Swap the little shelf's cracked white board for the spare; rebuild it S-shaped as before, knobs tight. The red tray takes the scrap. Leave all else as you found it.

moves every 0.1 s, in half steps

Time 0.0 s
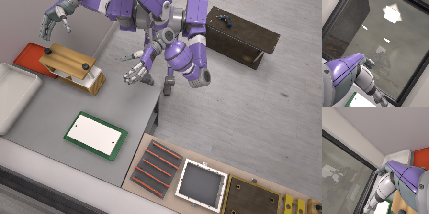C570 R400636376509524403403523496096t515488623i521606624m504606625r487607622e384663470 L469647343408525469477530593096t515512623i521394624m504394625r487393622e557695360

hold
Lt500501499i500498499
Lt500508497i500491496m500495498r500498499
Lt499515492i500485492m500486492r500491495
Lt501521487i500479486m500483489r500485490
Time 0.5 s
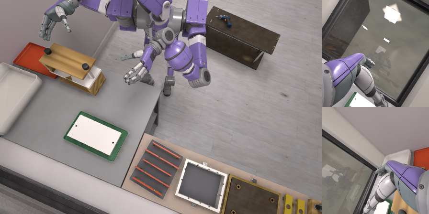C570 R400636376509524403403523496096t515488623i521606624m504606625r487607622e384663470 L469647343408525469477530593096t515519620i521389622m504389623r487391620e557695360

Lt502518486i500481485m500484488r500483488
Lt499510491m500491492
Lt499505495m500492493r500492494
Lt499501498r500494495
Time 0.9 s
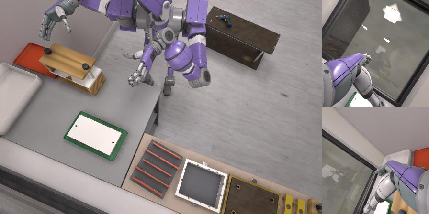C570 R400636376509524403403523496096t515488623i521606624m504606625r487607622e384663470 L469647343408525469477530593096t515536608i521371608m504373611r487374608e557695360

hold
Rt500499499i500502499 Lr500497497
Rt500492497i500509496m500505498r500503499
Rt499485492i500518489m500514492r500510495
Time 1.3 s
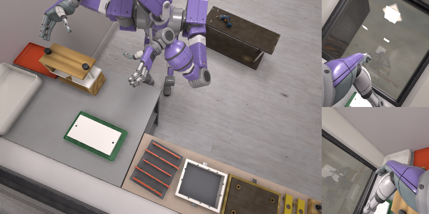C570 R400636376509524403403523496096t515487622i521606624m504607625r487607621e384663470 L469647343408525469477530593096t515536607i521370607m504370608r487369604e557695360

Rt499480487i500523484m500519487r500518489
Rt500483486i500517486m500518486r500518487
Rt499490491m500512490r500511490
Rt501495494r500508492
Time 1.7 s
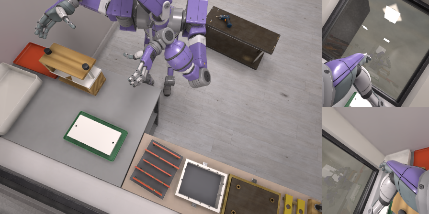C570 R400636376509524403403523496096t514465608i521629608m504628610r487626609e384663470 L469647343408525469477530593096t515536607i521370607m504370608r487369604e557695360

Rt501498498
Rm500501499
R500496500e501494504 L500496500e493504503
R501488502e505480513 L501488502e475512508
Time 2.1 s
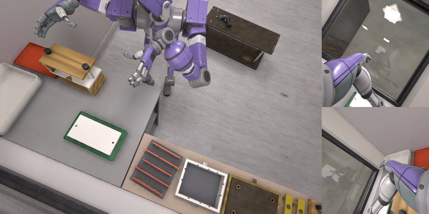C570 R400636376510524403403523496096t515464607i521629607m504630608r487630604e384663471 L469646343408525469477530593096t515536607i521370607m504370608r487369604e557696360

R501476502e507466519 L501476502e465512514
R501464502e507454519 L501464502e462502517
R501454502e504448511 L499452503e462488517
R501446502e503444507 L498446501e460478518
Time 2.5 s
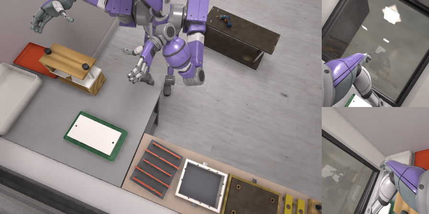C570 R401628376509523403403523496096t515464606i521629607m504630608r487630604e385654474 L469639343408525470478530593096t515536607i521370607m504370608r487369604e549696363

R500448500498500501500e502446506 L500448500e468474517
R500448500e502448506 L500448500498500501500e474472517
R500454500e501452504 L500454500e480472514
R500456500e501452504 L500458500e482472514
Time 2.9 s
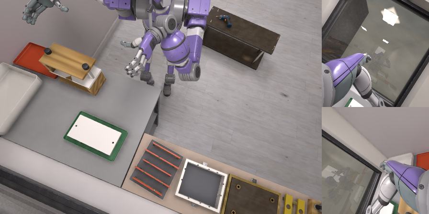C570 R400618377509523403403523496096t515464606i521629607m504630608r487630604e385643475 L469628343408525470478530593096t515536607i521370607m504370608r487369604e543690367

R500460500e501454504 L500460500e482470514
R500454500e501452504 L500454500e482466514
R500452500e501450504 L500452500e482464514
R500452500e501450504 L500452500e484462513
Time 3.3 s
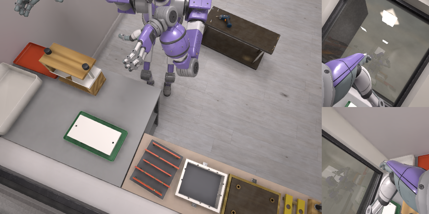C570 R400609376509523403403523496096t515464606i521629607m504630608r487630604e386633475 L469619343408525469477530593096t515536607i521370607m504370608r487369604e540683369

R500456500e501452504 L500456500e484464513
R500458500e501454504 L500458500e486466514
R500456500e501452504 L500458500e484466515
R500456500e501452504 L500456500e484464515
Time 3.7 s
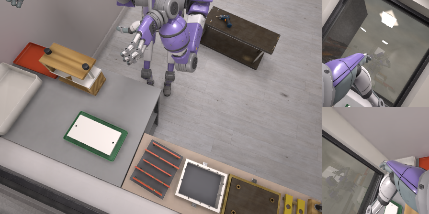C570 R400600376509523403403523496096t515464606i521629607m504630608r487630604e386623476 L469610343408525469477530593096t515536607i521370607m504370608r487369604e537676372

R500456500e502450506 L500454500e484462515
R500460500e500454504 L500460500e486468518
R500456500e500450506 L500458500e483466522
R502460499e500450504 L499460498e482468524
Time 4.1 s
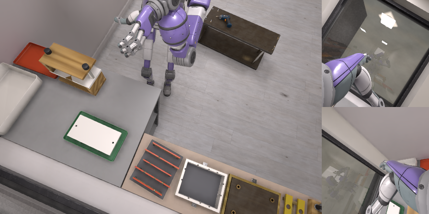C570 R400591377509523403403523496096t515464606i521629607m504630608r487630604e386613477 L469601343408525470478530593096t515536607i521370607m504370608r487369604e533668376

R501468497e498454505 L499470498e484474530
R500482496502500499500e497466503 L499482498e484486530
Re499482503 L500496496502500499500e483500522
R499502496 Le485504510
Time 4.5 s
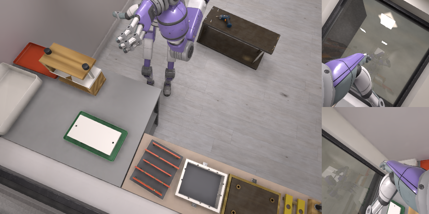C570 R401587376509524403403523496096t515464606i521629607m504630608r487630604e386606478 L469597343408525470478530593096t515536607i521370607m504370608r487369604e530665381

hold
L499496503
hold
L501498502
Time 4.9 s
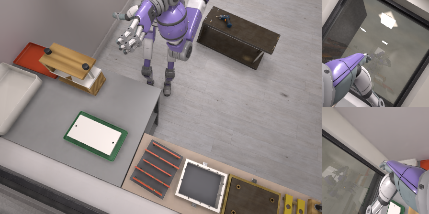C570 R400587376509524403403523496096t515464606i521629607m504630608r487630604e386606478 L469598343408526470478530593096t515536607i521370607m504370608r487369604e529666382

L512506502496502495500e529502491
L523520504494506490500e562504484
L538534504489512483500e602508479
L550546506487518477500e630508486
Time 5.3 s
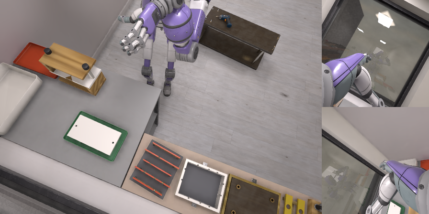C570 R400587376509523403403523496096t515464606i521629607m504630608r487630604e386606478 L473601343409530472483535592096t515536607i521370607m504370608r487369604e540667379

L559554507485520474500e644508495
L559554509483520474500e627510512
L560558511483520472500e611518525
L558554510483520472500
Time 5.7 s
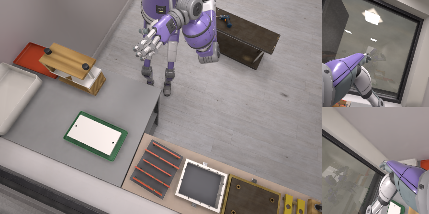C570 R400587376510523403403523496096t515464606i521629607m504630608r487630604e386606478 L485613345413544480503547588096t515536607i521370607m504370608r487369604e566670380

L558554510485520472500
L559556509485520472500
L559556509485520472500
L558558510483520472500
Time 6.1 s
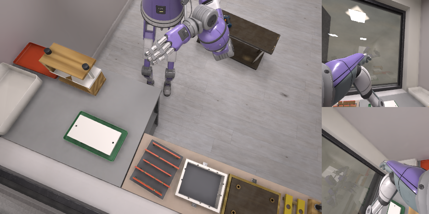C570 R400587376510523403403523496096t515464606i521629607m504630608r487630604e386606478 L498625347420559485525554580096t515536607i521370607m504370608r487369604e585671388

L555556509483520472500
L557556508485520472500
L558556510485520472500
L558558512485520472500
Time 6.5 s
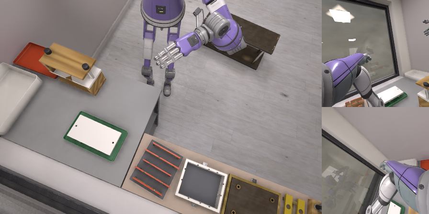C570 R400587376509523403403523496096t515464606i521629607m504630608r487630604e386606478 L509637349431572488546556569096t515536607i521370607m504370608r487369604e600670398

L558558510483520472500
L558558510483520472500
L556558510485520472500
L556556510485520472500
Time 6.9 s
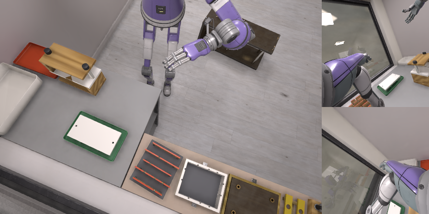C570 R400586376509523403403523496096t515464606i521629607m504630608r487630604e386606478 L522650351444582487565553554096t515536607i521370607m504370608r487369604e610667408

L554556511485520472500
L551554510483520472500
L542544507488516479500e515498526
L530532505492510484500
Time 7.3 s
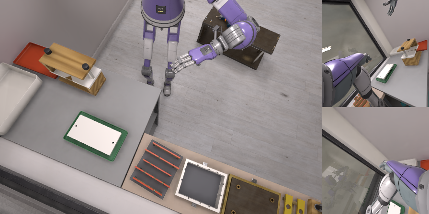C570 R400586376509523403403523496096t515464606i521629607m504630608r487630604e386606478 L532661353458589484580545539096t515536607i521370607m504370608r487369604e616665416

L517516504496506491500
L507506502498502494500
hold
hold
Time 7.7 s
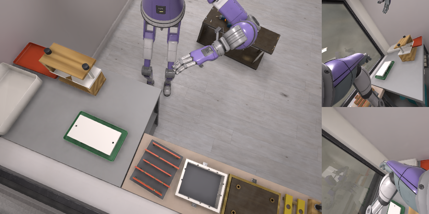C570 R400586376509523403403523496096t515464606i521629607m504630608r487630604e386606478 L535663353461591483583542536096t515536607i521370607m504370608r487369604e616665417

hold
R504502499499498498500
R510506494500494494500
R519512484499488487500e496506491
R531520475496482480500e496508491
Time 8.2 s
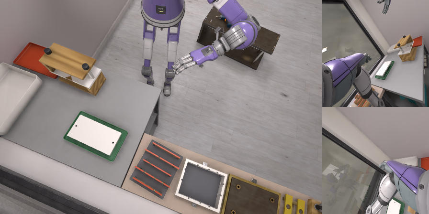C570 R403588374514522404404527492096t515464606i521629607m504630608r487630604e385607477 L535663353461591483583542536096t515536607i521370607m504370608r487369604e616665417

R546526469495476472500e493514488
R561528465495470461500e490520480
R575528462495464450500e488524475
R584526463494462442500e486530471
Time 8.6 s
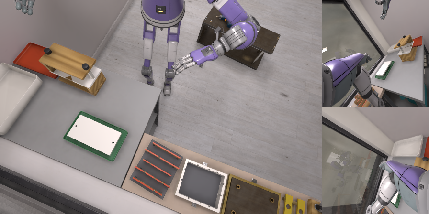C570 R413592368534514407415546476096t515463606i521629607m504630608r487630604e384611473 L535663353461591483583542536096t515536607i521370607m504370608r487369604e616665417

R596520466495458433500e487532466
R609512470497454422500e486538458
R608498479498454413500e489538457
R611486487502452400500
